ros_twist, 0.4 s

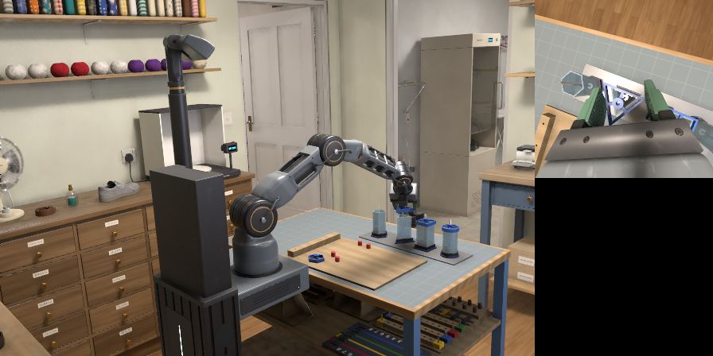R 738 -73 151, 58 29 -76, 45 -89 1, 59. Base. Camera -852 -1131 695, 64 74 -22, 75 -66 -6

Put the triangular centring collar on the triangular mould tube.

twist: {linear: {x: 0.000, y: 0.000, z: -0.025}, angular: {x: 0.00, y: 0.00, z: 0.00}}
gripper: {position: 0.053}
cmd_vel: {linear: {x: 0.000, y: 0.000}, angular: {z: 0.000}}
